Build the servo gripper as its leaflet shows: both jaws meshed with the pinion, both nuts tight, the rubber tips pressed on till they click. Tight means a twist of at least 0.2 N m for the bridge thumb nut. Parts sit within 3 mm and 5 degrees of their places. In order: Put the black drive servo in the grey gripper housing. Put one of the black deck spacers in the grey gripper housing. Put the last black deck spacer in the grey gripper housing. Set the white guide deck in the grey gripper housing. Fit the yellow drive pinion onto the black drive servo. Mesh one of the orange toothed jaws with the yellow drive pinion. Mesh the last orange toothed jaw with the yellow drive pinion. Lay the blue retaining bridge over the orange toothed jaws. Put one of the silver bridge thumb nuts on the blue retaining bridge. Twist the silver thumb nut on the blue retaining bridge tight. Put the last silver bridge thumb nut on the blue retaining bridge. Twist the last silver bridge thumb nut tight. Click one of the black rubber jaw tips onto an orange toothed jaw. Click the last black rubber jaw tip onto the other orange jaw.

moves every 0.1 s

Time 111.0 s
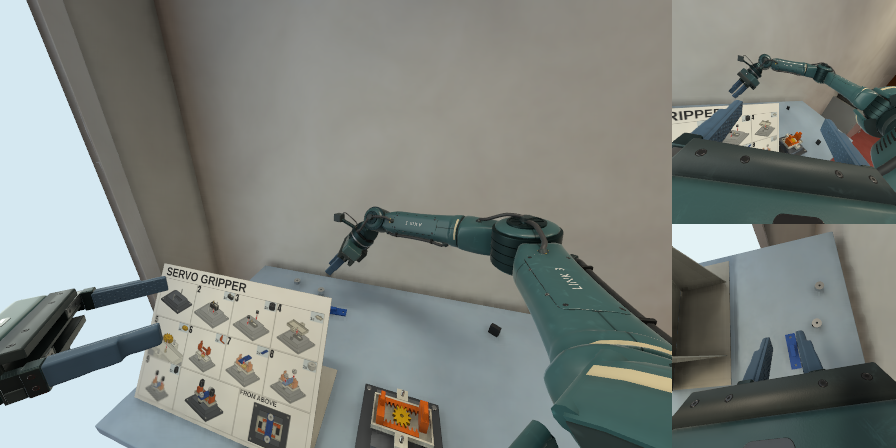C522 R490597396439579512522501598034e572542333 L444548306583508555556488418110e383593220

hold
hold
R500515500
R501530500
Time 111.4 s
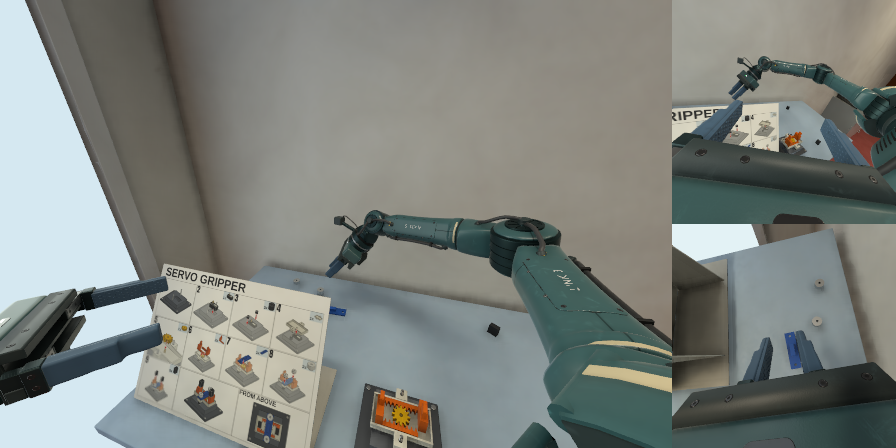C522 R491602396439579512521501598034e572543333 L444548306583508555556488418110e383593220

R502539500
R502540500
R502538500
R501532500
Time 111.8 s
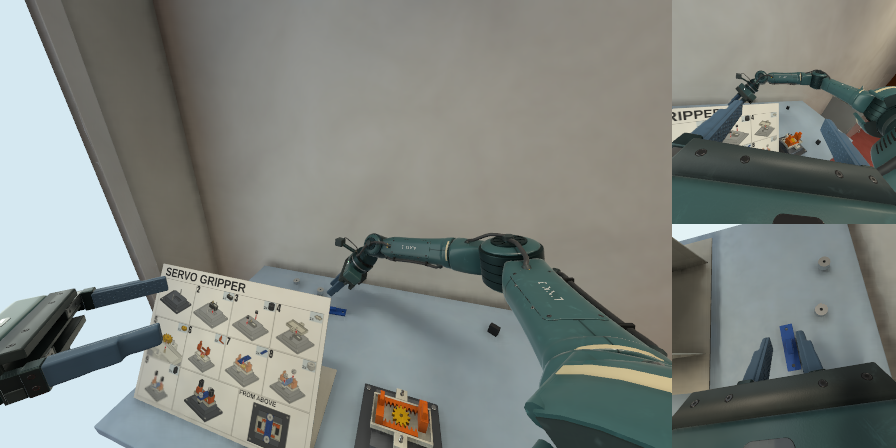C522 R491618396439579512522501598034e570551334 L444548306583508555556488418110e383593220

R500526500500499500500
R501521500
R501515500
R500510500
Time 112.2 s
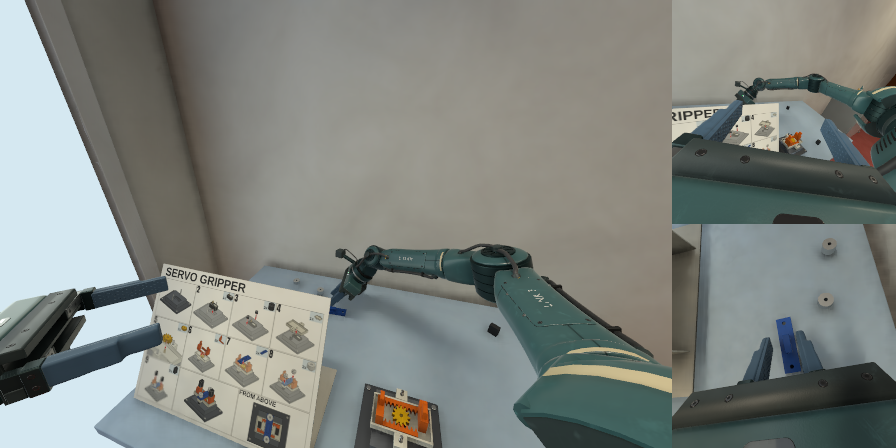C522 R492627396439579512521501598034e568556334 L444548306583508555556488418110e383593220

R500507500
R501505500
hold
R500501500
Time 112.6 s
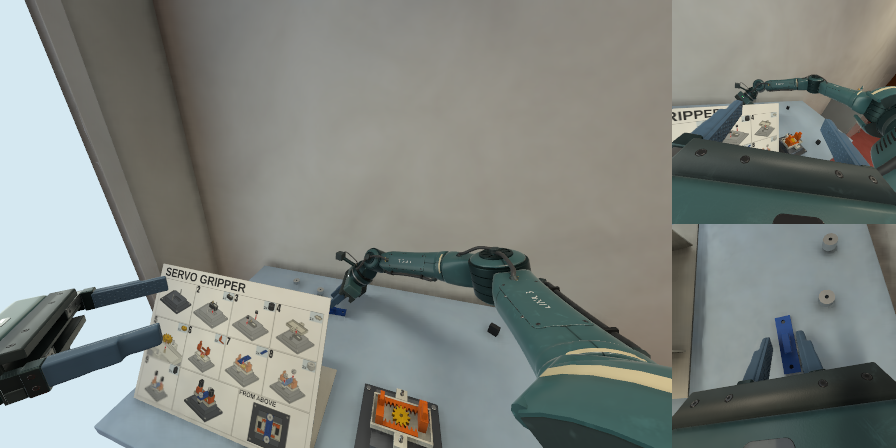C522 R492628396439579512521501598034e567558334 L444548306583508555556488418110e383593220

hold
hold
hold
R498508501
R496516501
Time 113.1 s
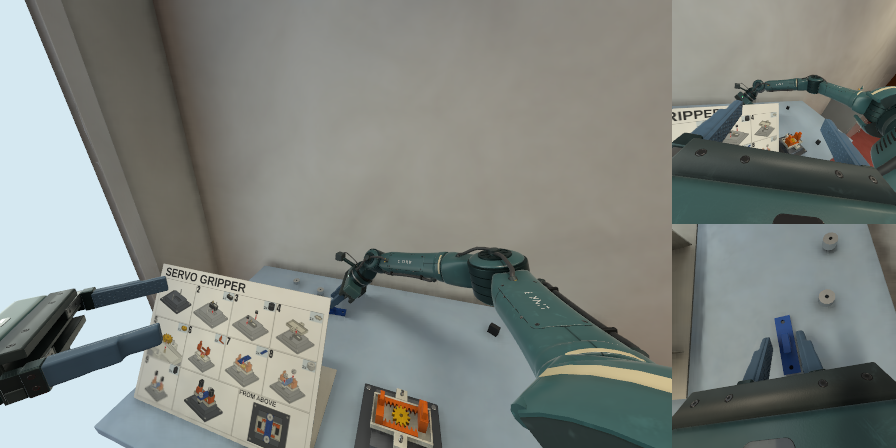C522 R491630396439579512521501598034e566559334 L444548306583508555556488418110e383593220

R495518500500500499500
R497514500
R499508500
hold
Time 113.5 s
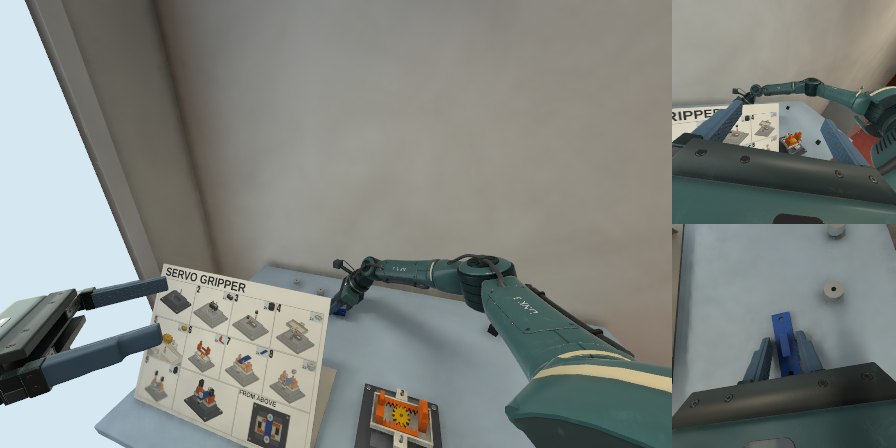C522 R490636396440579512521501598034e563562334 L444548306583508555556488418110e383593220

R500500501
R500500501500500500466
R500500500
hold
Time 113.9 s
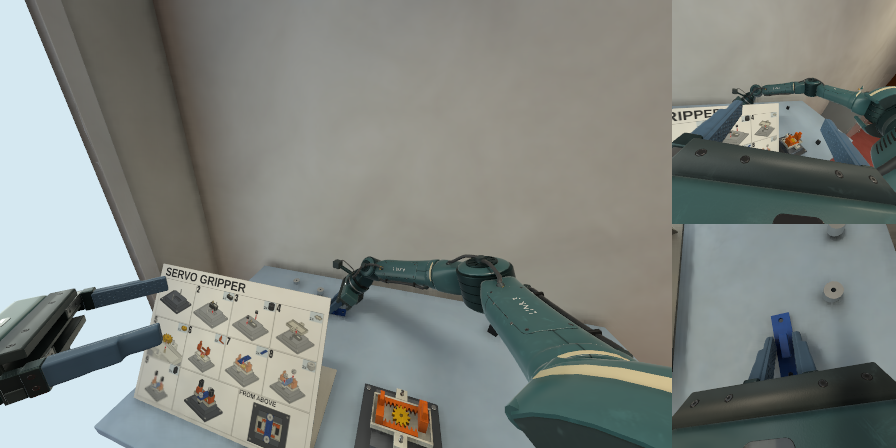C522 R490636396440579512521501598019e563562334 L444548306583508555556488418110e383593220

hold
hold
hold
R500499500
R500494500
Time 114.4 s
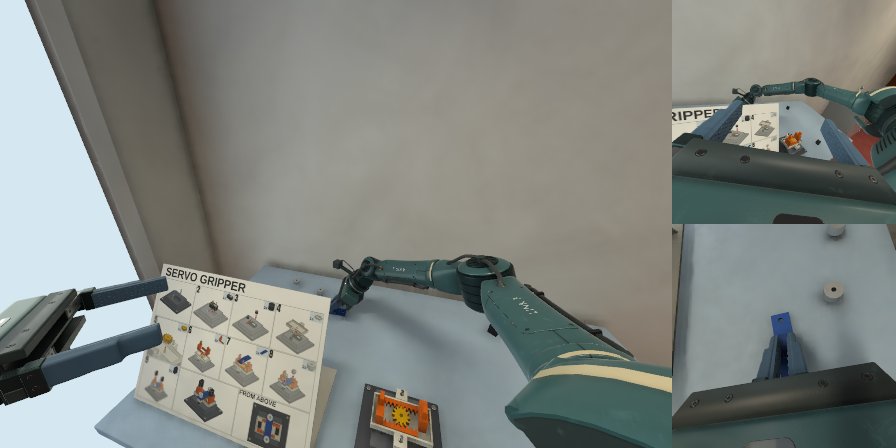C522 R490636396440579512521501598010e563562334 L444548306583508555556488418110e383593220

R500488500
R500483500
R500483499e504487501
R500489500
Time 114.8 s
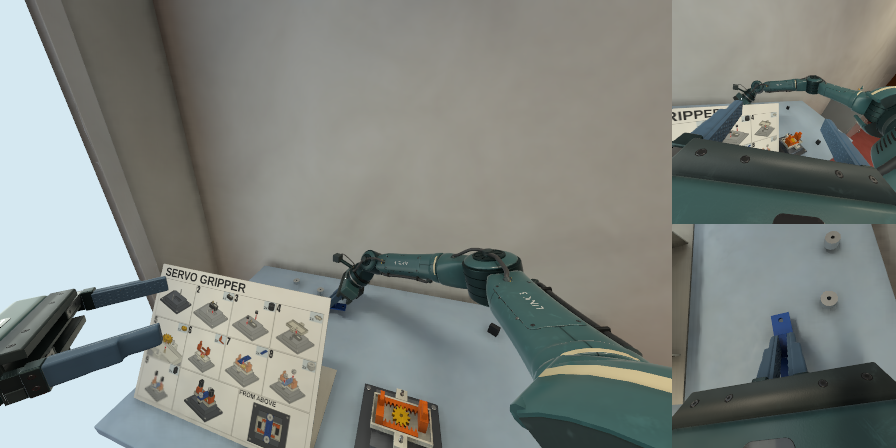C522 R490630396440579512521501598010e565558334 L444549306583508555556488418110e383593220

hold
hold
hold
R501485498
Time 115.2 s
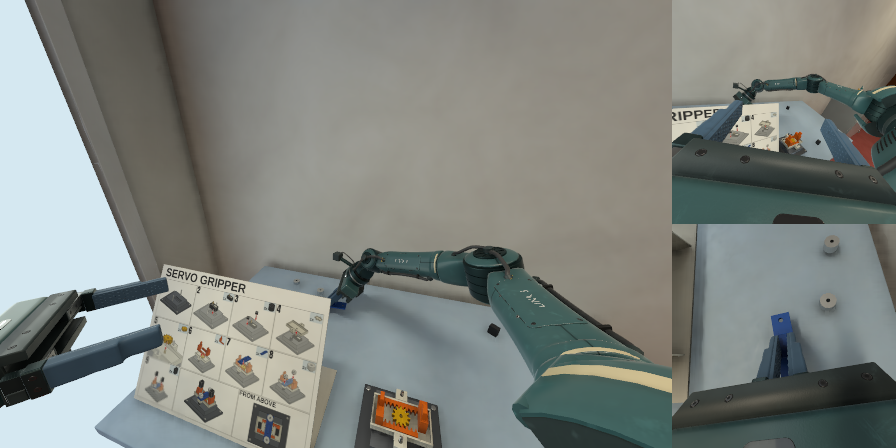C522 R490629396440579512521501598010e565558334 L444549306583508555556488418110e383593219

R501469495500499500500
R503459486500496500500
R506458476500493500500
R509466465500490500500
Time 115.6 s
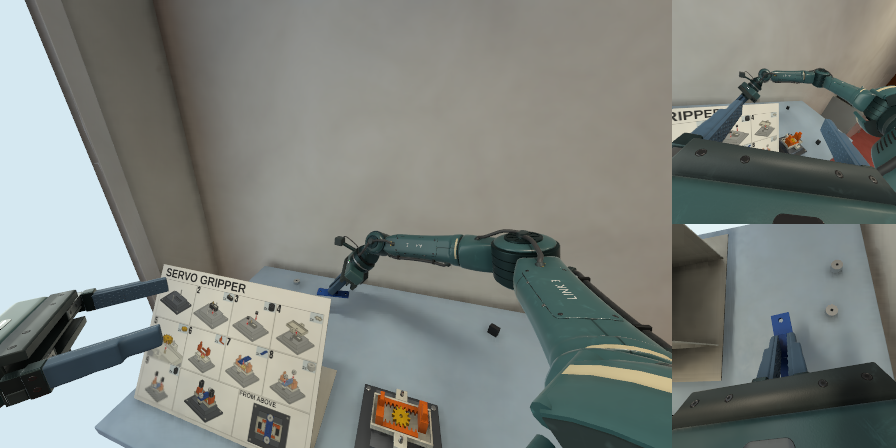C522 R492611389439579508514500599010e574549332 L444549306583508555556488418110e383593220

R511478455499487500500
R512488449499485500500
R513495446499484500500
R513499446500484501500
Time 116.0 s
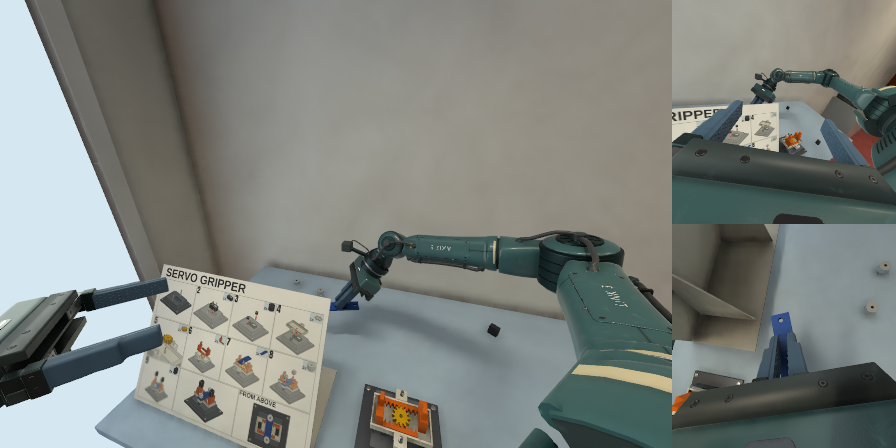C522 R498606366439579495492500600010e587546325 L444549306583508555556488418110e383593220

R514501445499483501500e524498482 Le499500500
R514501446499483500500
R515501447500482500500
R516501450500481500500
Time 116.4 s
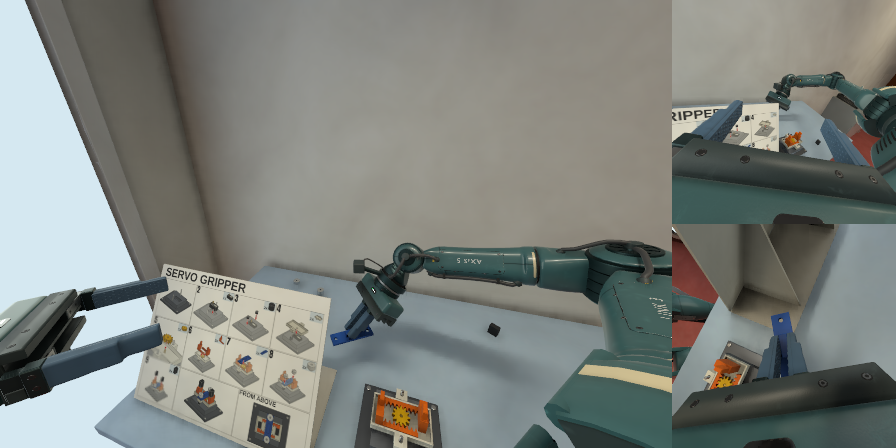C522 R504606343442579479466500594010e598546317 L444549306583508555556488418110e383593220

R516501453499481500500
R515500459499481500500
R515500464499481499500
R516501469500481499500
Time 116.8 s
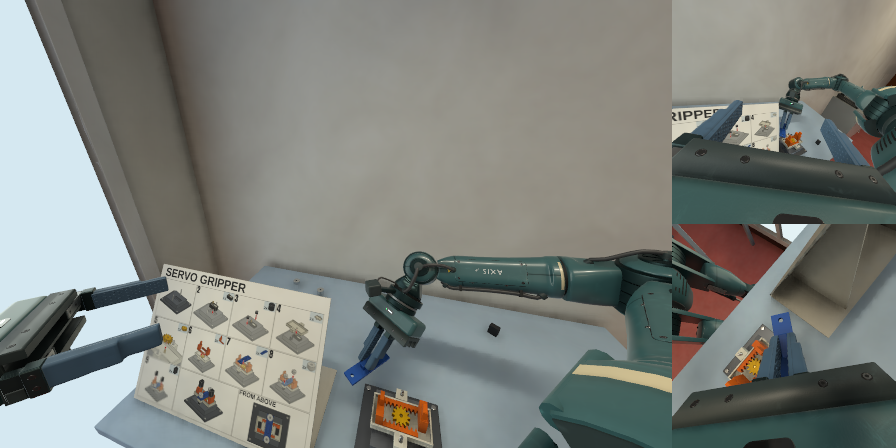C522 R511606326451579464441501581010e603547311 L444549306583508555556488418110e383593220

R515501474500482500500
R515500480499482500500
R515500486499481500500
R515501490500481500500
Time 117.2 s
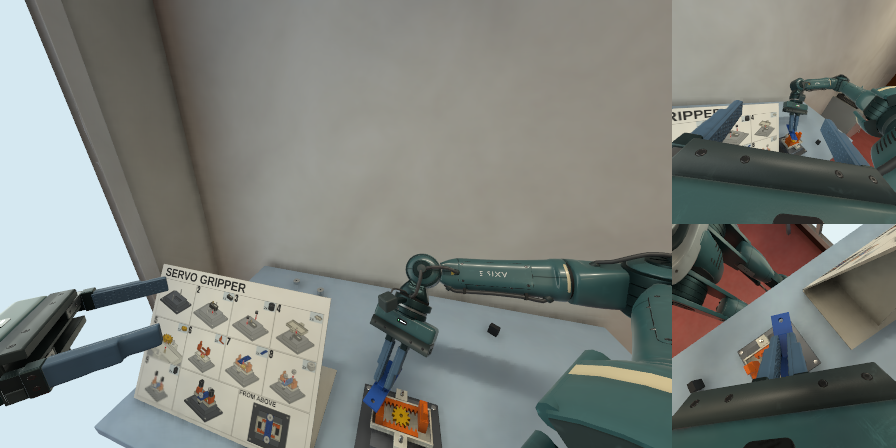C522 R518606318462579451421500561010e604547310 L444549306583508555556488418110e383593220

R514501492500482500500
R514502493500483500500
R514503494500484500500
R512504495500485499500
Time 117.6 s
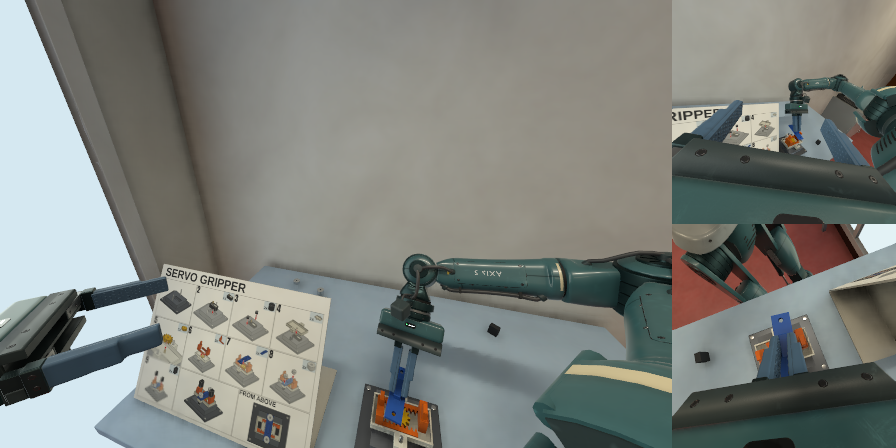C522 R524607315476579443408500539010e603547312 L444549306583508555556488418110e383593220

R509506496500488499500
R506512497500492500500
R504516498500496500500e497500504
R502515499500498500500e497499504
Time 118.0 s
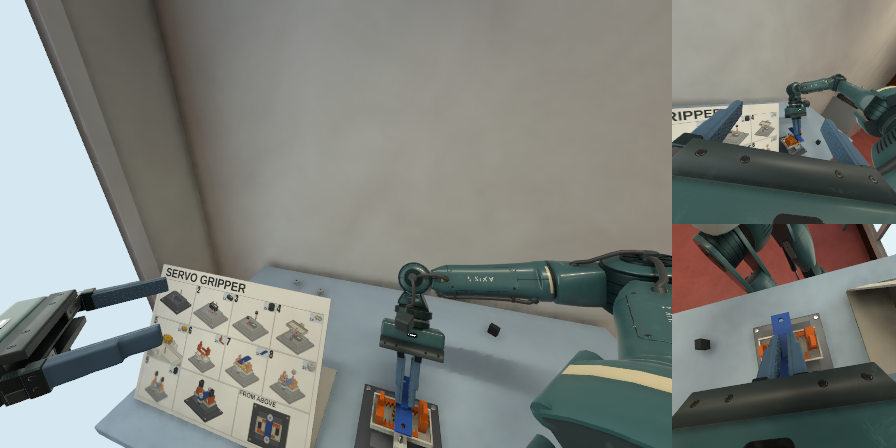C522 R527613313483578441404500529010e601548313 L444549306583508555556488418110e383593219

R500512501
R500509501
R500506500
R500503500
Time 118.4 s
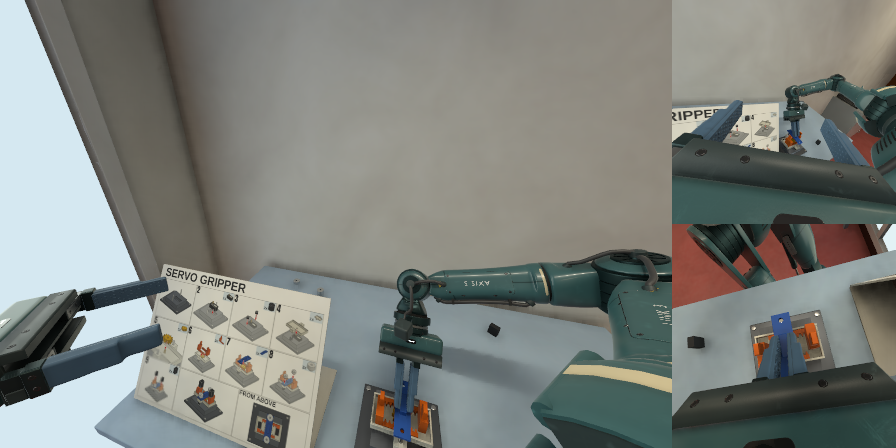C522 R527616314483579441404500528010e600548315 L444549306583508555556488418110e383593220

R500501500
hold
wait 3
R500502499
R500505499
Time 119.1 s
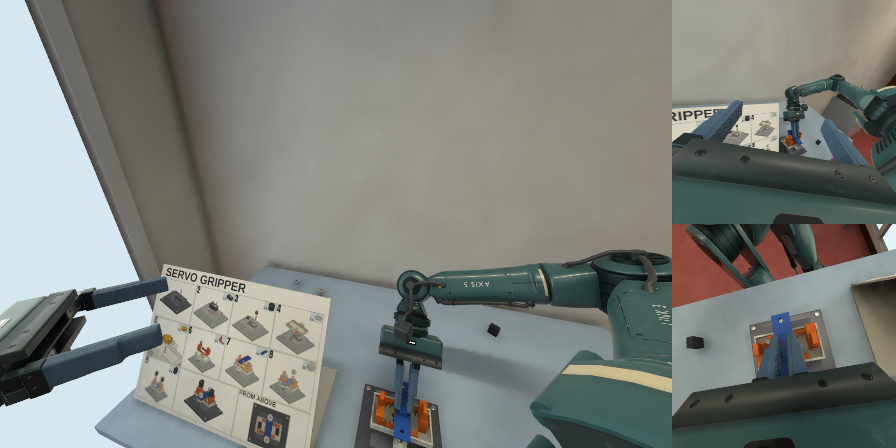C522 R527617313483579441404500528010e600548315 L444549306583508555556488418110e383593220

R500506499
R500505500
R500506500
R500507500
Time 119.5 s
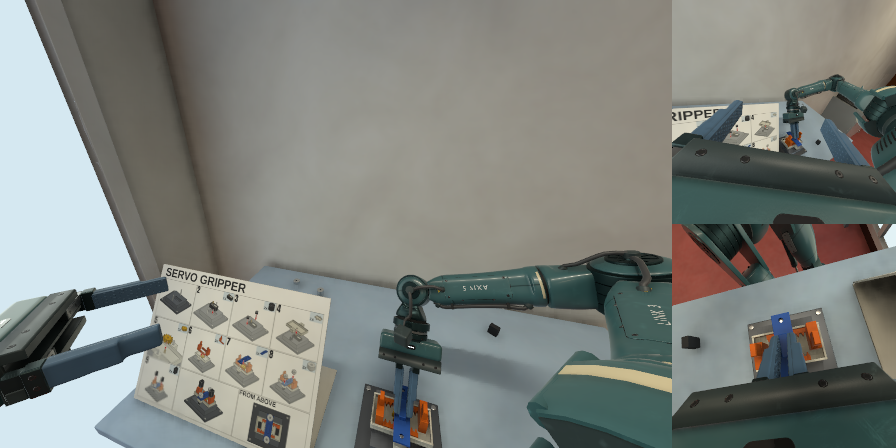C522 R527620313483579441404500528010e599549315 L444549306583508555556488418110e383593220

R500507500
R500506500
R500504500
hold
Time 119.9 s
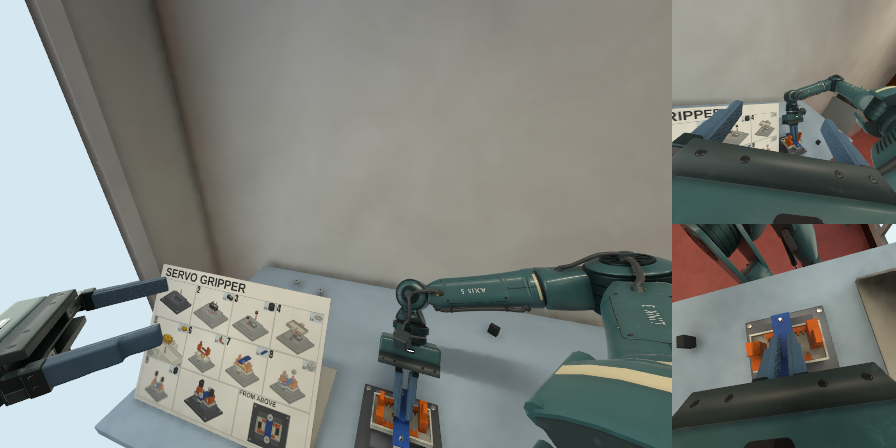C522 R527622313483579441404500528010e599550316 L444549306583508555556488418110e383593220

hold
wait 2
R500500500500500500510
R500500500500500500507
hold
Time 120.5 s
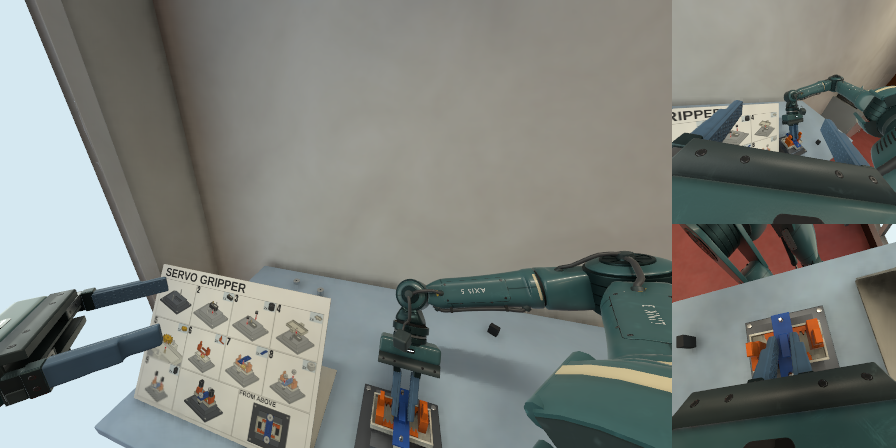C522 R527622313483579441404500528017e599550316 L444549306583508555556488418110e383593220

hold
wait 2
R500486500
R499472502
R495464512500503500500
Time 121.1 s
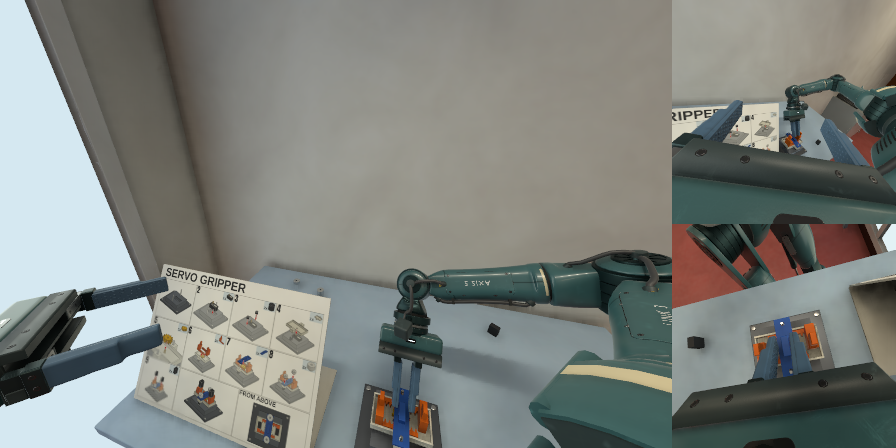C522 R526614314482579441404500529017e600548315 L444549306583508555556488418110e383593220

R490464521500506500503
R486475528499512500500
R484487531499517500505
R484494531499519500500
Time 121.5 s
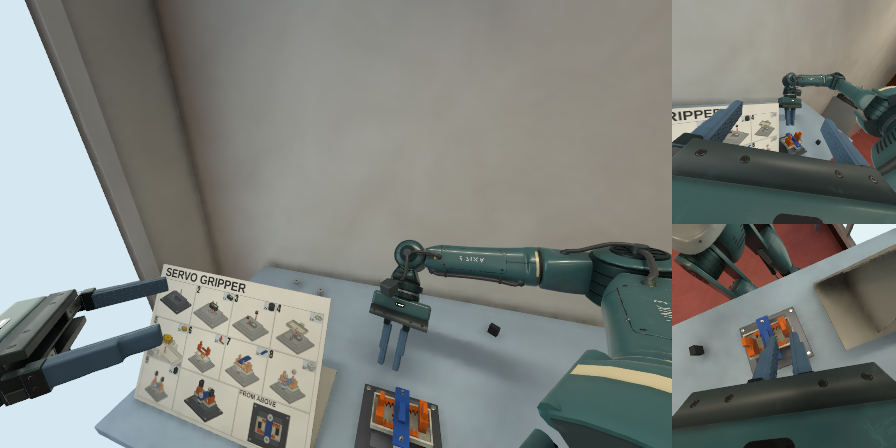C522 R520604327471578445412501548022e598547316 L444549306583508555556488418110e383593219

R484497530499519501507e494496506 Le499500500
R485499530500519501500
R485499531500519501500
R485499530499519501500
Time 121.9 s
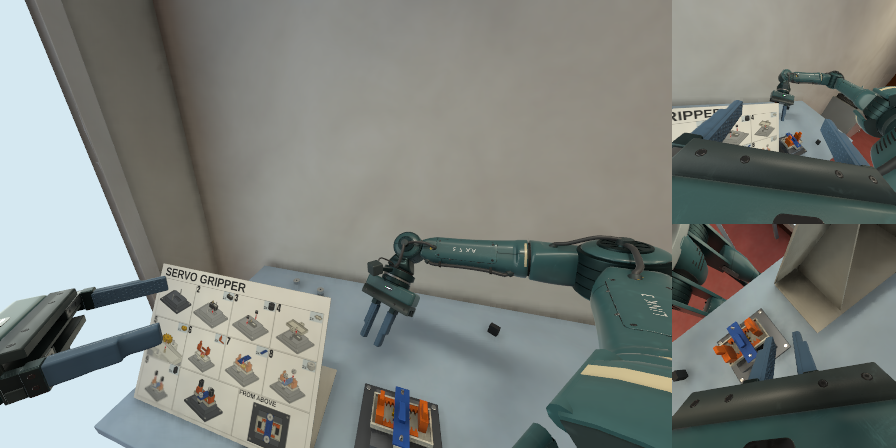C522 R513603340455577455430501571024e596545319 L444548306583508555556488418110e383592220

R485500530500519501504
R486500529500519501500
R487500530500519501500
R486500531500519501500
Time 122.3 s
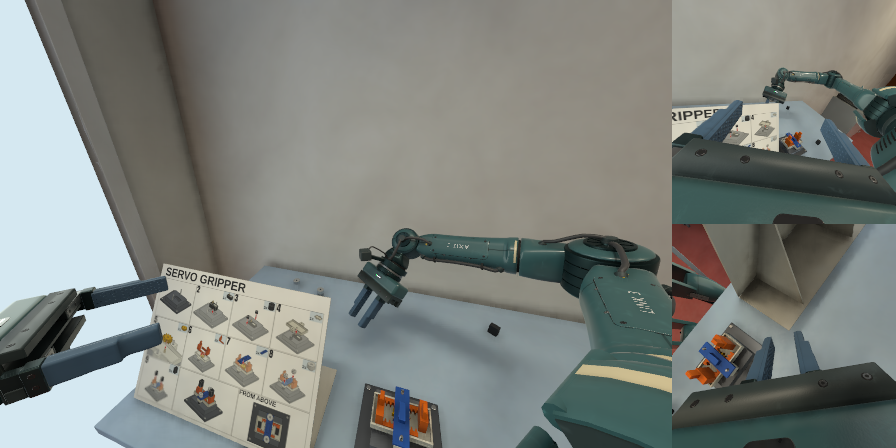C522 R507603354443576469453501588028e593546321 L444548306583508555556488418110e383592220

R486499530500519501504
R486499530500519501500
R487500530500519501500e493497506
R487500531500519501500e492497506
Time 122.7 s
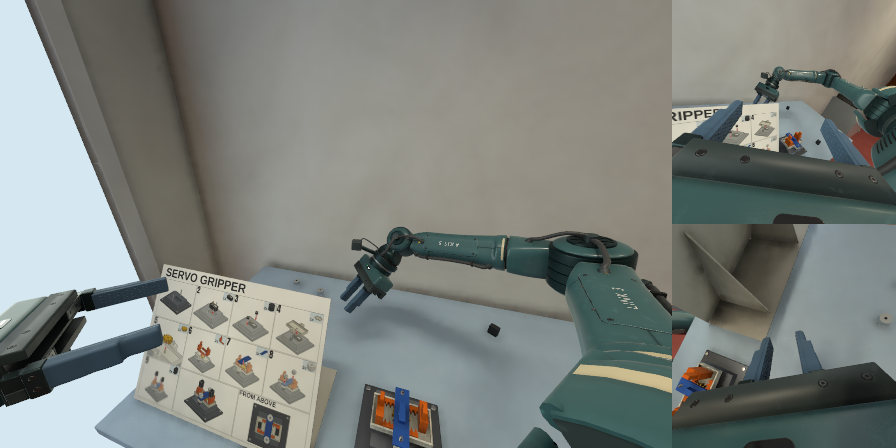C522 R501604367436575487481501598032e590546323 L444549306583508555556488418110e383593219

R488500531500519501504e491497506 Le499500500
R488500531500519501500
R487499531501519501500
R488499531501519501500
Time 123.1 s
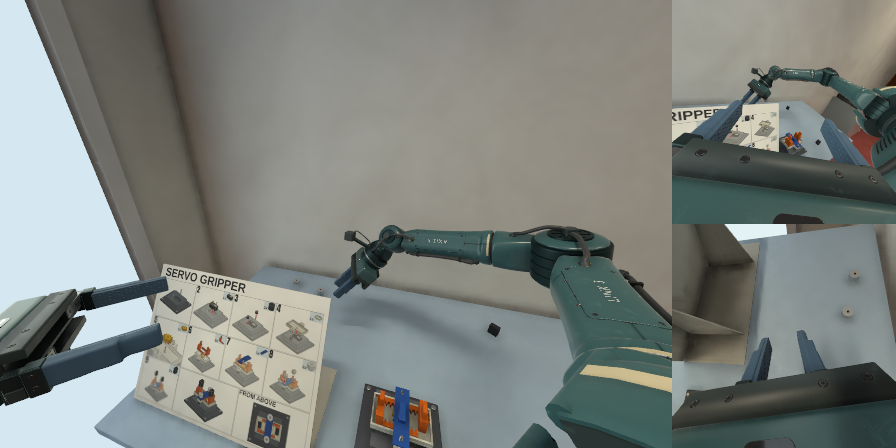C522 R495603381434575506509501600036e585545327 L444549306583508555556488418110e383592219

R488499530501519501505
R489499531501520501500
R489500531500519501500
R488502531500519501500e478490510
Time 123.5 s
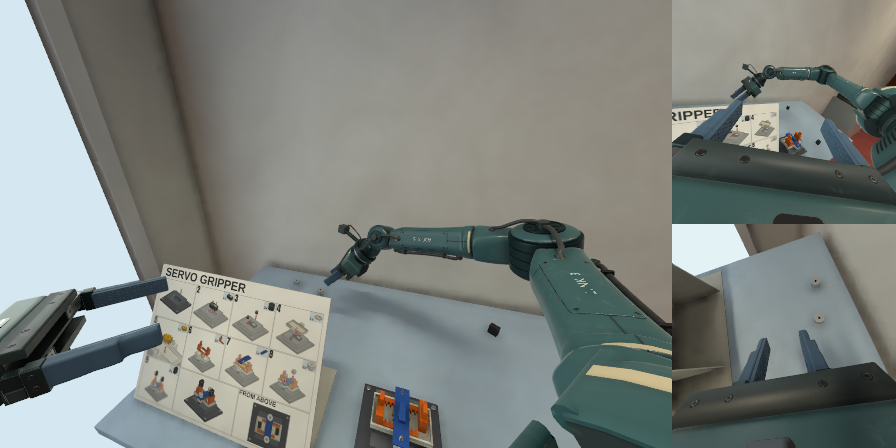C522 R490603395437574525538501592041e578543330 L444549306583508555556488418110e383592219

R488505532501519501504e476491510
R489508533502519501500e473493510
R490515532501519501500
R489521530501517501500
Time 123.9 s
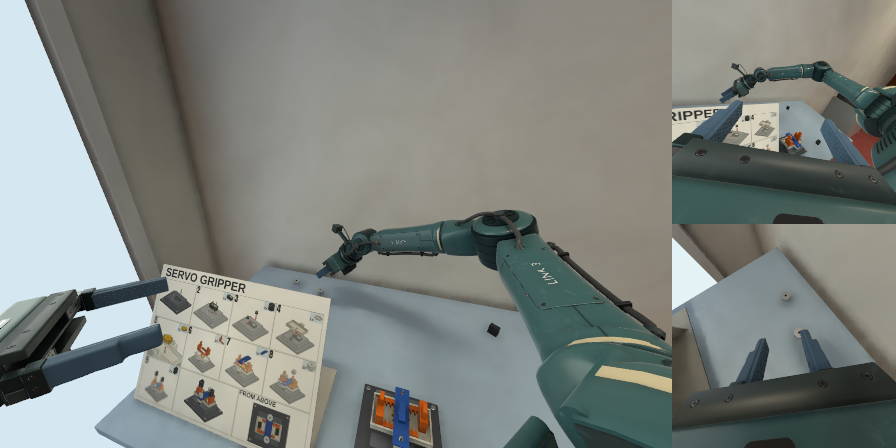C522 R485609409446573543563501578045e566541335 L444549306583508555556488418110e383592219

R490528527501514501500
R493532521500510500500
R496533515500506500500
R497529509
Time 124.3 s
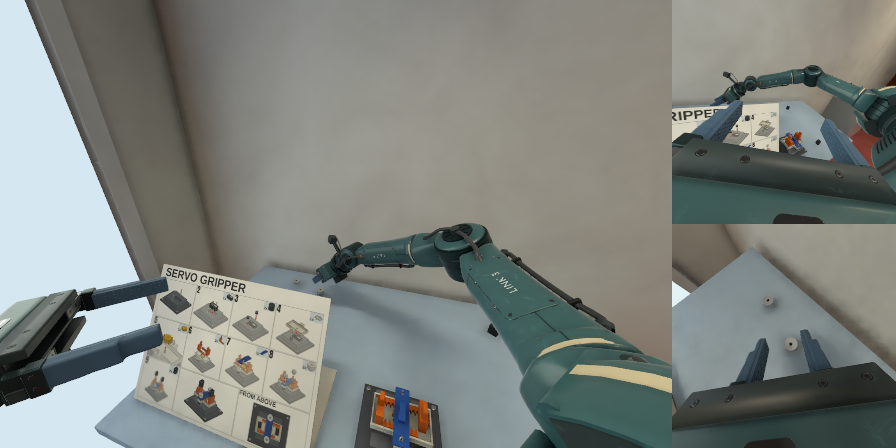C522 R482622417451572549572501569045e553548338 L444549306583508555556488418110e383592219

R498524505500501499500
R499518504
R499513503
R500509501
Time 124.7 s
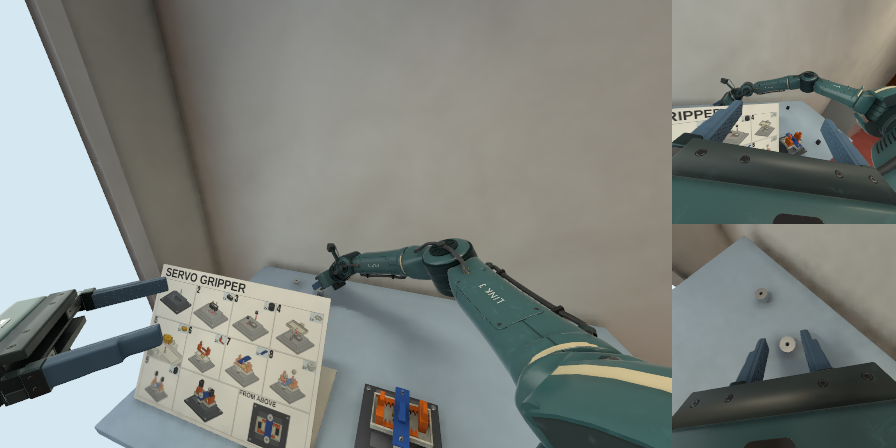C522 R481630418452573549573501569045e548555338 L444549306583508555556488418110e383592219

R500506501
hold
hold
hold
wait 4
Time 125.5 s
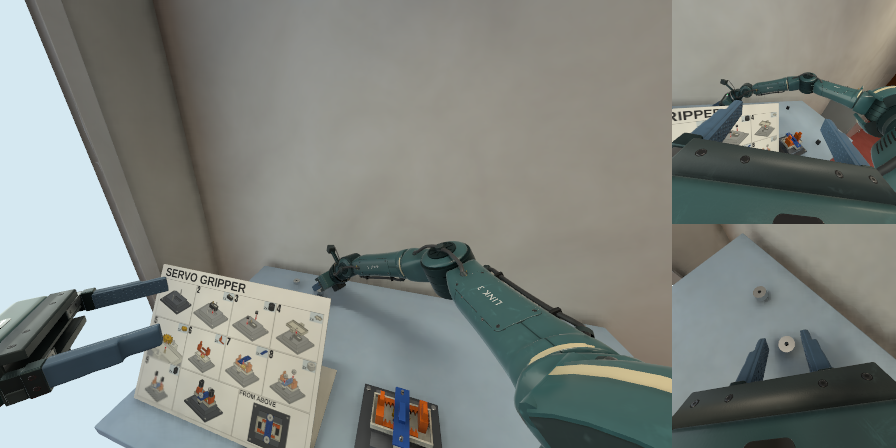C522 R481631418452573550573501569045e548557338 L444549306583508555556488418110e383592219

R501500499
hold
hold
hold
R499506502
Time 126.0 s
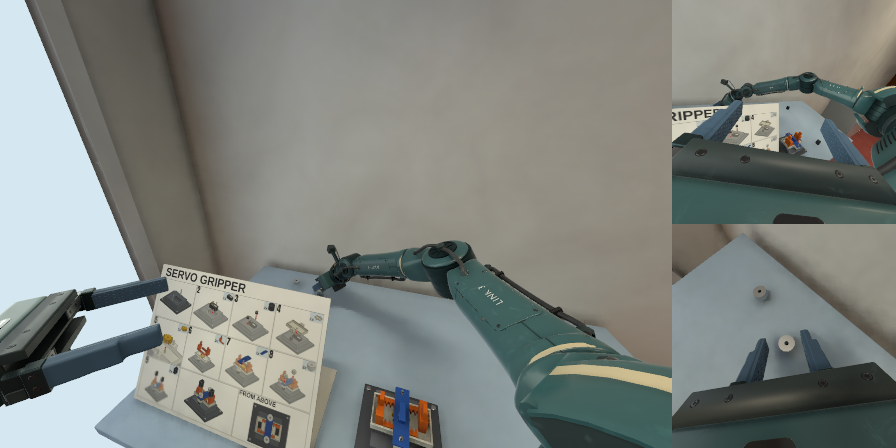C522 R481631418452573550573501569045e548556338 L444549306583508555556488418110e383592219

R498511504
R497512503
R498510502
R499506501
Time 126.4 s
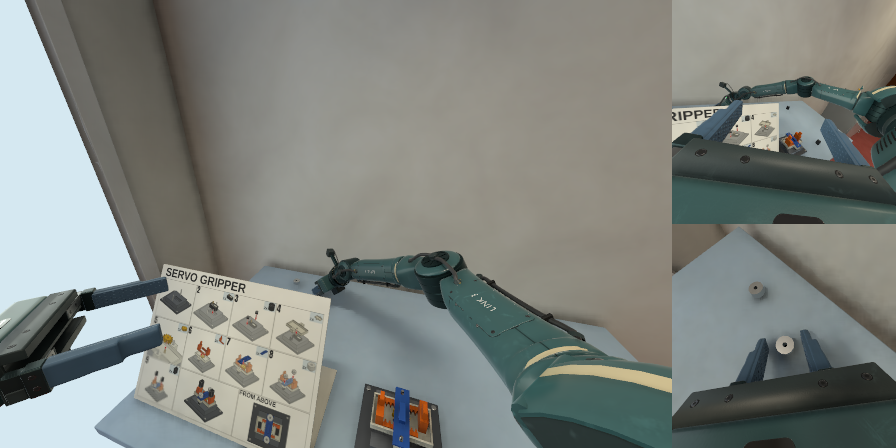C522 R480635420452573549573501569045e545562337 L444549306583508555556488418110e383592219

hold
hold
R500500500501500500460
R500500500500500500460
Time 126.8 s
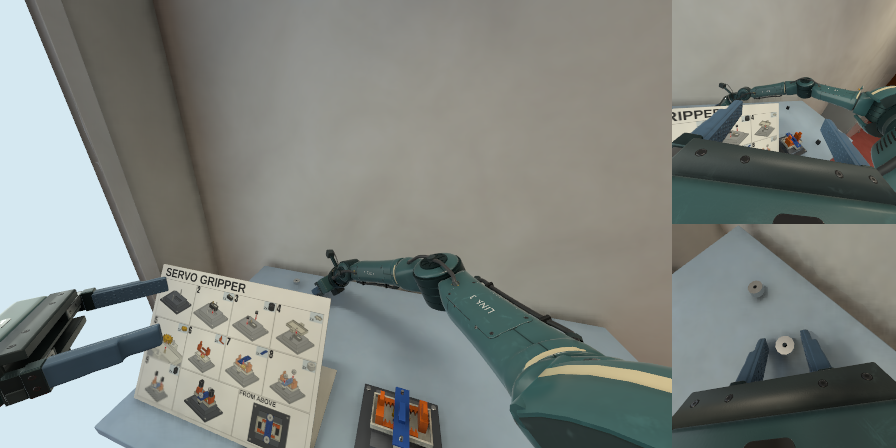C522 R480636420452572550573501569043e544562337 L444549306583508555556488418110e383592219

R500500500500500500460
R500500500500500500466
hold
hold
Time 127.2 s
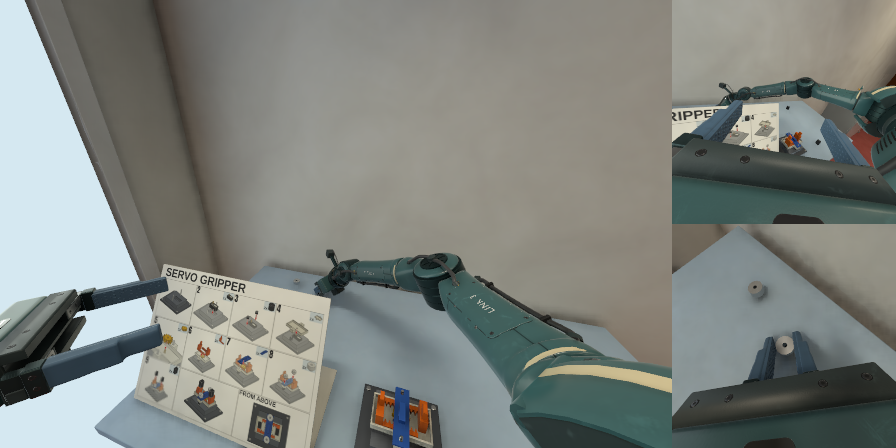C522 R480636420452572550573501569025e544562337 L444549306583508555556488418110e383592219

R500499500
R500494500
R500489500
R500484499
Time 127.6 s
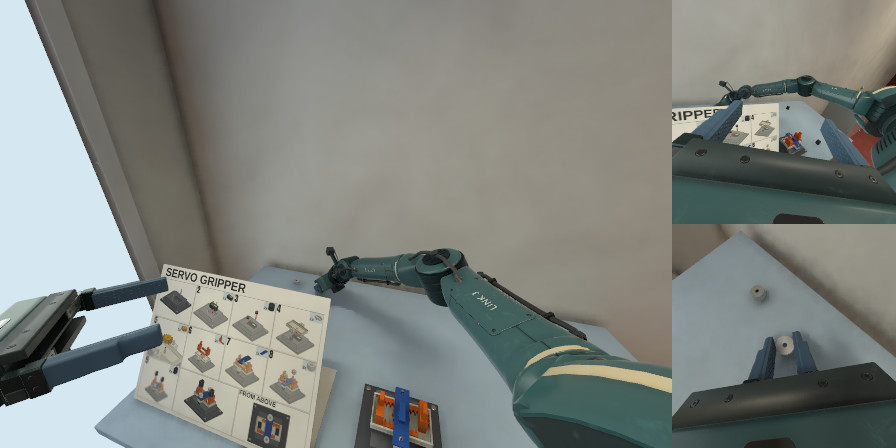C522 R480632420452572550573501569025e545560337 L444549306583508555556488418110e383592219

R500482499
R501488500
hold
hold
hold
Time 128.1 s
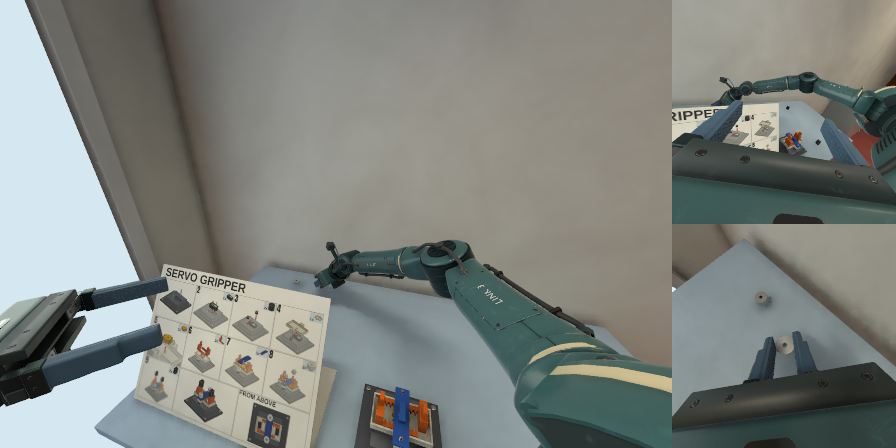C522 R480628419452573550573501569025e547556338 L444549306583508555556488418110e383592219

R506495487500497500500
R514491472500494500500
R521489461500490501500
R522490453499486501500
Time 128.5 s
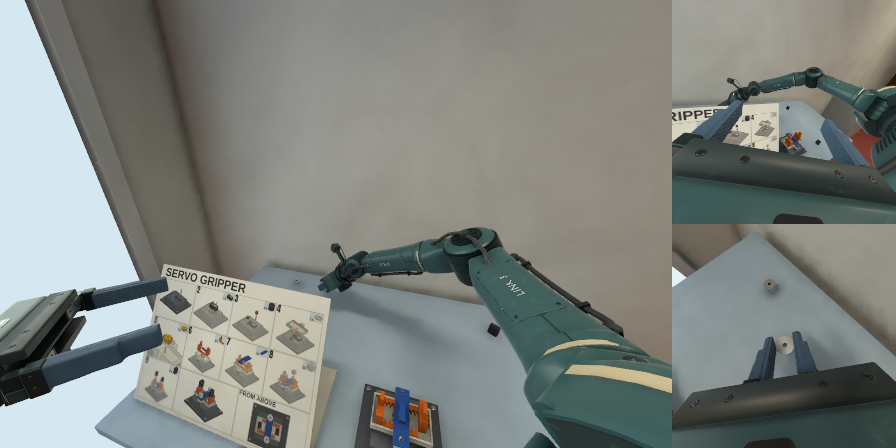C522 R486625409448572546566500575025e560549337 L444549306583508555556488418110e383592219

R523491450499484500500
R523491449500482500500
R524491449500481500500
R524492449499482500500
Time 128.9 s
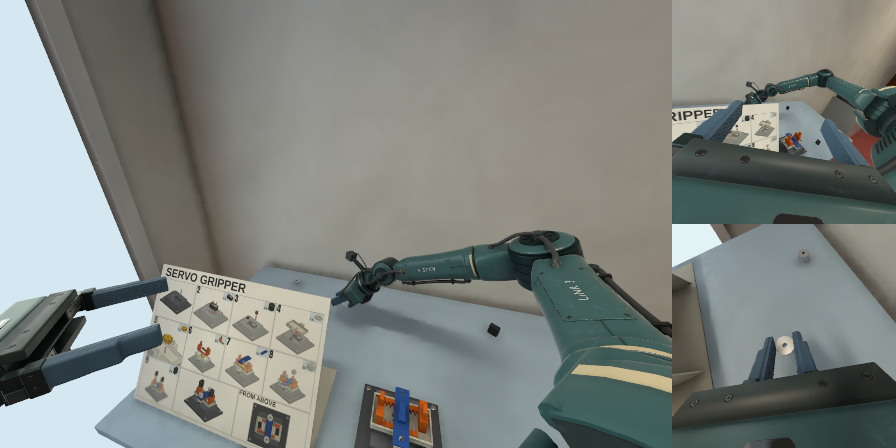C522 R496621388438572531545500589025e582548328 L444549306583508555556488418110e383592219

R524492449499482500500
R524492450500482500500
R524492450500481500500
R525492449499481500500
